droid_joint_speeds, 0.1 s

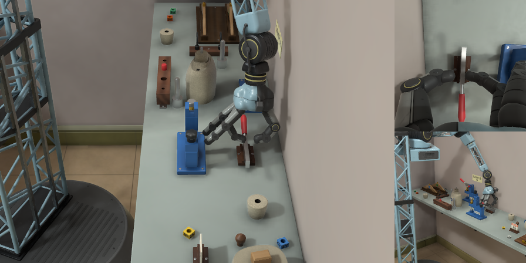R joints -41 87 -32 90 55 20 140, 679 101 60, 6 -28 -96, -92 -38 5, 20, tips 0 -23 158, 30 121 160, 0 20 160, -30 125 157. Torso joints 863. Base. Camera 1033 -1218 1136, -29 74 -61, 93 37 1

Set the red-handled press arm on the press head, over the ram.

[0.01, 0.08, 0.06, -0.02, 0.04, -0.07, -0.01, 0.87, 0.000, 0.000, 0.000, 0.000, 0.021, -0.011, 0.000, 0.000, 0.000, 0.000, 0.000, 0.000, 0.000, 0.000, 0.000, 0.00]
